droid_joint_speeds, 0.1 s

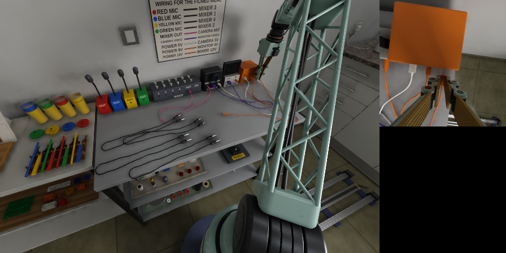R joints 41 51 66 3 60 -41, 786 -638 60, 6 0 -100, -1 -100 0, 11. Torso joints 29. Base. Head -22 47. Camera 54 180 607, 63 -25 -74, -37 -93 0

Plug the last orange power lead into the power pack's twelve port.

[-0.02, 0.06, -0.11, 0.00, 0.06, 0.03, 0.97, 0.000, 0.000, 0.000, 0.00, 0.00, 0.00]
